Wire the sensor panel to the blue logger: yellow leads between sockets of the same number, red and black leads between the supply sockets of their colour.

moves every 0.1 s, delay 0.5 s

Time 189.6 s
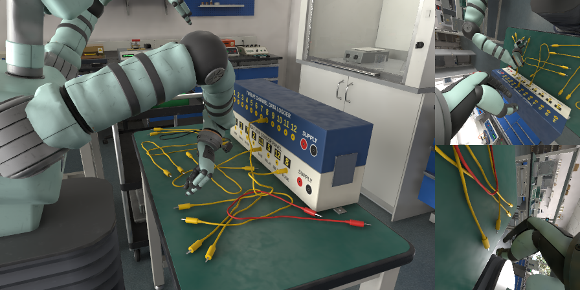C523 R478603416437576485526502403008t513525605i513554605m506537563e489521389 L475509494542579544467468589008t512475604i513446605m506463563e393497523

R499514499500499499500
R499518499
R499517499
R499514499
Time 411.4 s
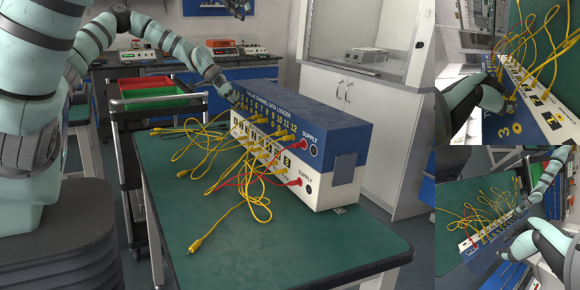C523 R510504422556580480469543585009t513524604i513554605m505537563e458475352 L512576503558579517465505594002t513471605i513450606m506463553e416508523

L504499501
L505499502t500484494
L506500503
L505500502
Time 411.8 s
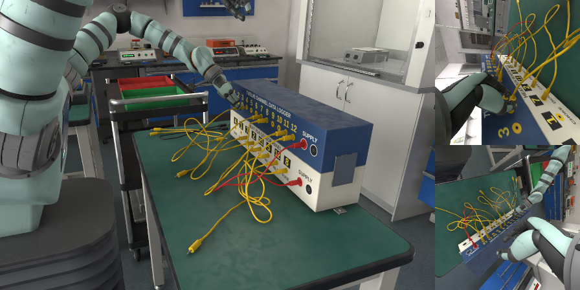C523 R510504422556580480469543585009t513524604i513554605m505537563e458475352 L512576503558579517465505594001t513470604i514450606m506463553e416508523

hold
hold
hold
hold
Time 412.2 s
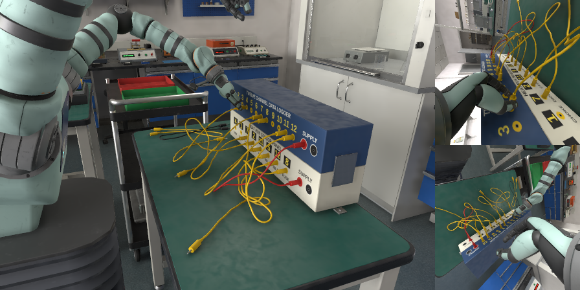C523 R510504422556580480469543585009t513524604i513554605m505537563e458475352 L514577504558579517466505594001t514470604i514450606m506463553e417509523

L501498499t499492497i500509497
L499498498t499500500i500501500
L499498499t500501500i500499500
L499498499t500501500i500498500
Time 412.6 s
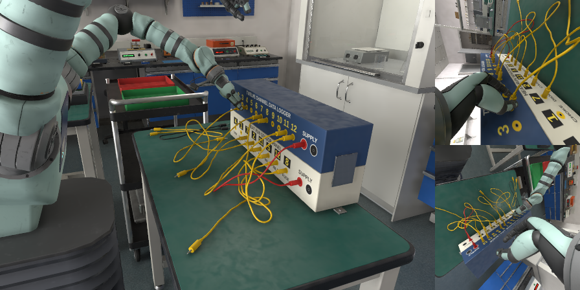C523 R510504422556580480469543585009t513524604i513554605m505537563e458475352 L514577504558579517466505594001t515470604i514450606m506463553e418509523

Lt500502500i500498500
Lt500502500i500497500
L497498498500498499500t500505500i500495500m500501503
L495499497501496498500t499504500i499497500m500500505
